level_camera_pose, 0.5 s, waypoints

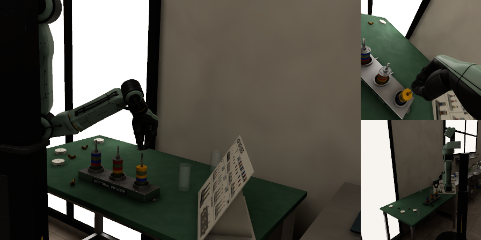R -126 440 1455, 1 100 4, 38 -4 92, 4, tips 19 41 148, 31 63 150, 8 65 150, -14 52 67. Base. Camera 660, 1 23 97, 100 -5 0
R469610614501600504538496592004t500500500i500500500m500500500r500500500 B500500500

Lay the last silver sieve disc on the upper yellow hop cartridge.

R469612613500600503537497593000t501510497i498493497m499495498
